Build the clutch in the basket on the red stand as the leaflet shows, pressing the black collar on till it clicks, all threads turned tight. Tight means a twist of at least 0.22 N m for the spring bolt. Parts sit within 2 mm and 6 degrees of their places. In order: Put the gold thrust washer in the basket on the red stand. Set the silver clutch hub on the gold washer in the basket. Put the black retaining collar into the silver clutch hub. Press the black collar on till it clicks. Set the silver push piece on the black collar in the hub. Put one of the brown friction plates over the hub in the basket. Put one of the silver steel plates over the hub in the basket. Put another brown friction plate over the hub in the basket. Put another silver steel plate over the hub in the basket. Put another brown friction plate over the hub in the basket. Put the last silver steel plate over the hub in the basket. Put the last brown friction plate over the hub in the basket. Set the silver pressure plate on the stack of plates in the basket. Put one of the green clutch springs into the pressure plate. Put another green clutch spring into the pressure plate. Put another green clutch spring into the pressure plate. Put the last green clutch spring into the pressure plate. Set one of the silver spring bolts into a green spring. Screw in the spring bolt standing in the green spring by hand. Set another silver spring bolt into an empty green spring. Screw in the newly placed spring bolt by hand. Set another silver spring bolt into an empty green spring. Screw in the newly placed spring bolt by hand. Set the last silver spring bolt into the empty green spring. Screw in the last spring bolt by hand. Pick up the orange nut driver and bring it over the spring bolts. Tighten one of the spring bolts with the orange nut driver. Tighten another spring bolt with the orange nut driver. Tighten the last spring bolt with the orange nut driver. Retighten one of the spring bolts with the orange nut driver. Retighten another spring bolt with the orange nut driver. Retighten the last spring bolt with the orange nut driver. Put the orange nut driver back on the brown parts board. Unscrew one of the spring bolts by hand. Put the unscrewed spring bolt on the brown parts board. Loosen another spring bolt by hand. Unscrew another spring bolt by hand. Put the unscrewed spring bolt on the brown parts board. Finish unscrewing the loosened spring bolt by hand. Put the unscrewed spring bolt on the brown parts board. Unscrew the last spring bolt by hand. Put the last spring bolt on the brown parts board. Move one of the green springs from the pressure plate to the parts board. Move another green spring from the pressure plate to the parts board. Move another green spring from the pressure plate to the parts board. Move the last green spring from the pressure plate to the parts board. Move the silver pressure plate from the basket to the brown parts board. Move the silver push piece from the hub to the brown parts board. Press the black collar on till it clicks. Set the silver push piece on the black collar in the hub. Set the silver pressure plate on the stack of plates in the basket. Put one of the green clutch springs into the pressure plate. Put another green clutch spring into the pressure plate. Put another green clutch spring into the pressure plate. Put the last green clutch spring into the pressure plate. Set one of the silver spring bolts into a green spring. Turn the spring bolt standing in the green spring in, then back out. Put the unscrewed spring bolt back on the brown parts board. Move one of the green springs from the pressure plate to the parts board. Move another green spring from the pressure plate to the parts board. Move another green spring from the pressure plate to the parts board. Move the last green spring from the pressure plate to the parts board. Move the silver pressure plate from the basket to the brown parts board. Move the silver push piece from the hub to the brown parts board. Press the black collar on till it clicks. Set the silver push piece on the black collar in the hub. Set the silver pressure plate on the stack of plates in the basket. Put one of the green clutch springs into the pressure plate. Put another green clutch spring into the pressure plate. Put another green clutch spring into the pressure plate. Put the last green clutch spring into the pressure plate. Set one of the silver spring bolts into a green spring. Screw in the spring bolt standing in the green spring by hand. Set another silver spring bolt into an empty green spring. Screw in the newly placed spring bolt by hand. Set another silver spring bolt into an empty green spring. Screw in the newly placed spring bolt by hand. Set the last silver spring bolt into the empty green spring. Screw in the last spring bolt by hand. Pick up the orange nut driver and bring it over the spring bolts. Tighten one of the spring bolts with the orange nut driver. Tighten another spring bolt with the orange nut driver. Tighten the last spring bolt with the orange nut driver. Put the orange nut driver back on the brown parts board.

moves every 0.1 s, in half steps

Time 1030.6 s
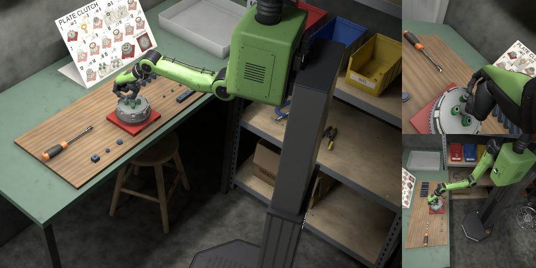C543 R445833658500600500410500543000t514536607i521554609m507545570r490542562e535785623

hold
Rt503499499i497502499
Rt503497499i498505499
Rt502496500
Rt498498500i503503500
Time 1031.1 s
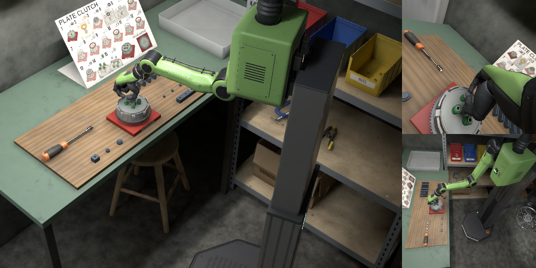C543 R445833658500600500410500543003t518533606i519558608m507545570r490542562e536785623

Rt493500500i506500500
Rt491502500i508497500
Rt492502500i505496500
Rt497504500i501495500
Rt503507499i497493498
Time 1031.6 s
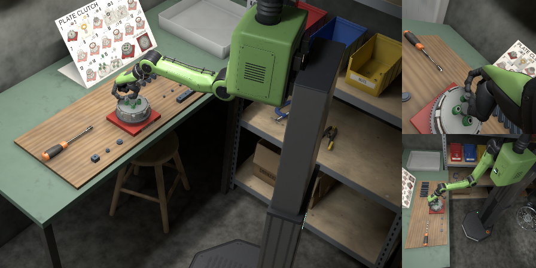C543 R445833658500600500410500543000t508535606i527554608m507545570r490542562e536785623

Rt506509498i495491497
Rt507506499
hold
Rt506504498
Rt506504497i495494495
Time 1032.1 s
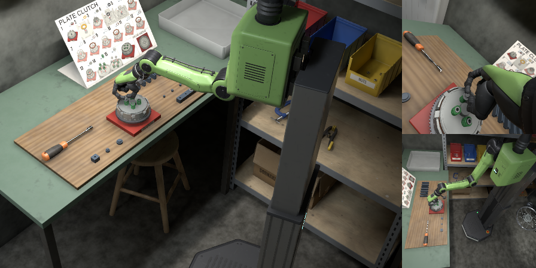C543 R444833658500600500410500543000t511539606i526552609m507545570r490542562e535785623

Rt507504497
Ri496494495
Rt507504497i499495496
Rt506504498
Rt506504498i500495497
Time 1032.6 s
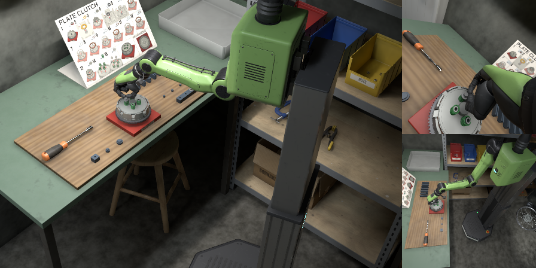C543 R445833659500600500410500543000t516539605i520552607m507545570r490542562e535785623

Rt503495502i499503501
Rt503494501i499506501
Rt503493502i499507501
Rt501496501i501505500
Rt496499500i505501500
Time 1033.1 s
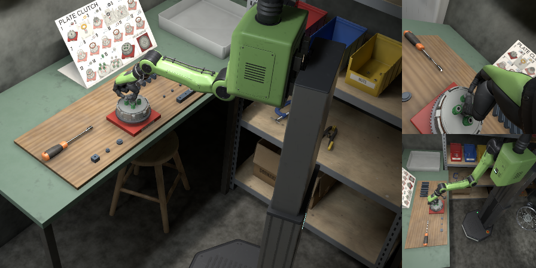C543 R445833657500600500410500543003t518533606i519558608m507545570r490542562e536785623

Rt492501500i508498500
Rt491502500i507497500
Rt495502500i503496500
Rt500505499i498494498
Rt505508498i495491497
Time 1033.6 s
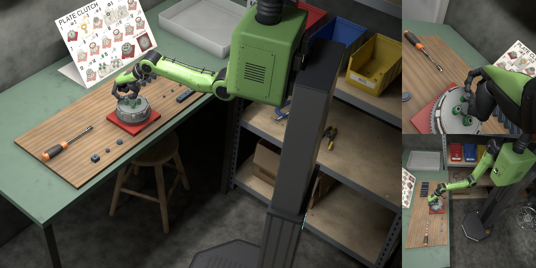C543 R445833658500600500410500543000t509535606i526554608m507545570r490542562e536785623

Rt506509498i495491497
Rt506505499i496494497
hold
Rt507503498
hold
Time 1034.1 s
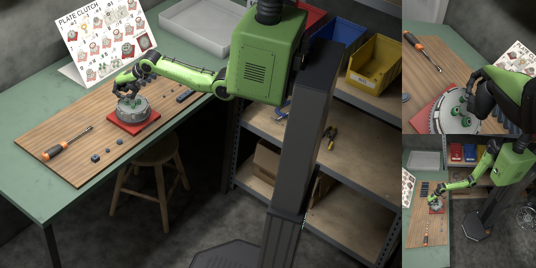C543 R444833658500600500410500543000t512539606i523552608m507545570r490542562e535785623

Rt507504497
Ri498495496
Rt507505497
hold
Ri499495497
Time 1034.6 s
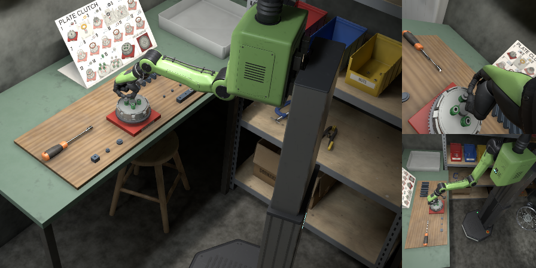C543 R445833658500600500410500543000t515538606i520552608m507545570r490542562e535785623

Rt504496501i498504501
Rt503493501i498507501
Rt502493501i500507501
Rt498496501i503503500
Rt493500500i507499500
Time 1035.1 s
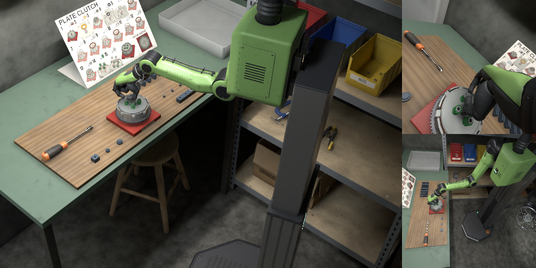C543 R445833657500600500410500543004t517532606i520558608m507545570r490542562e535785623

Rt491502500i508497500
Ri505496500
Rt499504500i500495499
Rt504507499i496492498
Rt506509498i495491497
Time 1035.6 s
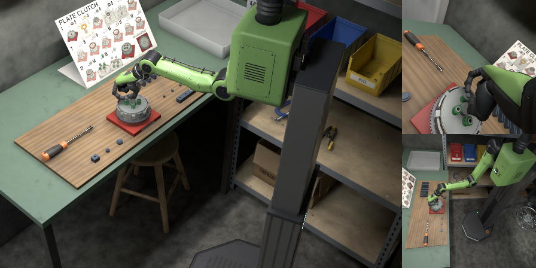C543 R444833658500600500410500543000t510537606i526553608m507545570r490542562e535785623

Rt506505499i496493497
Rt506504498i496494496
hold
hold
Rt506504497i496494495
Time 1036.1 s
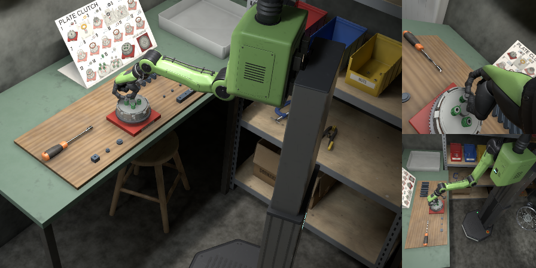C543 R444833658500600500410500543000t512538606i525552609m507545570r490542562e535785623

hold
hold
Rt506505497i498495496
hold
Rt502497500i499502500
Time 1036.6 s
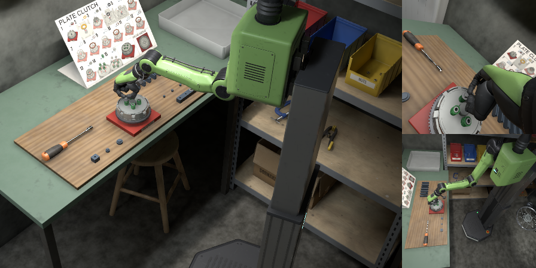C543 R445833658500600500410500543000t514537606i519552607m507545570r490542562e535785623

Rt501496501i501506501
Rt501495501i502506501
Rt498497500i503504500
Rt496500500i505500500
Rt494501500i506498500
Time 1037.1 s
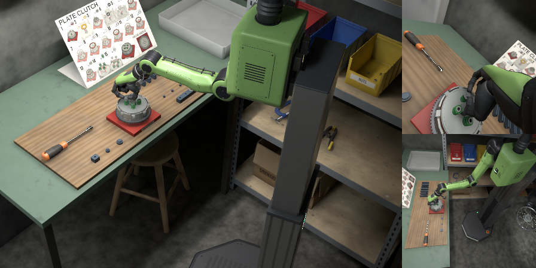C543 R445833658500600500410500543003t513533606i523558608m507545570r490542562e536785623

Rt494502500i504497500
Rt498503500i501496499
Rt502506499i497493498
Rt506508498i495491497
Rt507506498
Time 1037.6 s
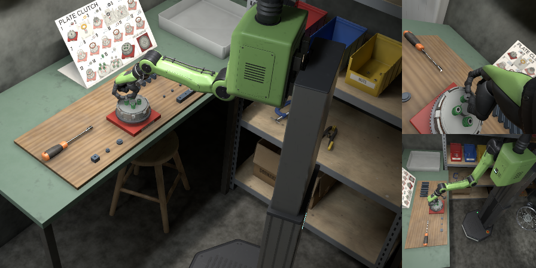C543 R444833658500600500410500543000t510538606i525552608m507545570r490542562e535785623

Rt506504499
hold
hold
Rt505504498
hold
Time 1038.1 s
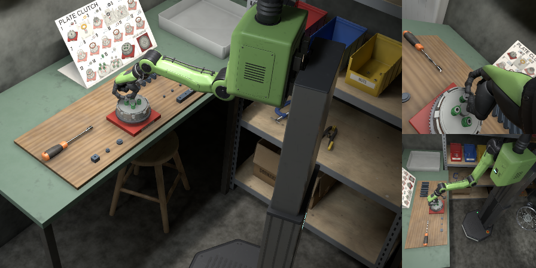C543 R444833658500600500410500543000t512538606i525552609m507545570r490542562e535785623

Ri496494495
Rt506504497
hold
Rt501498500i499500500
Rt499497500i501503500
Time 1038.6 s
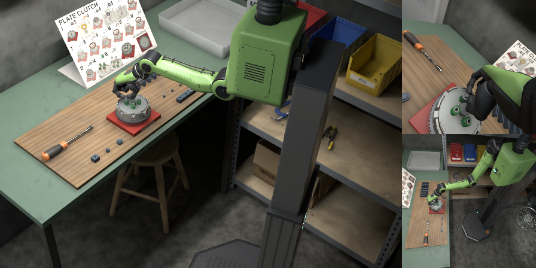C543 R444833658500600500410500543000t513537606i522553608m507545570r490542562e535785623

Rt498496500i502505500
Ri503504500
Rt497499500i503501500
Rt497500500i503499500
Rt496501500
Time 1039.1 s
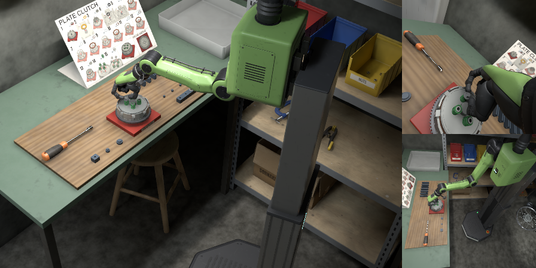C543 R445833658500600500410500543001t509534606i527556608m507545570r490542562e536785623

Rt498502500i500498500
Rt502504500i498495499
Rt506507498i496492497
Rt507508498i495491497
Rt506505499
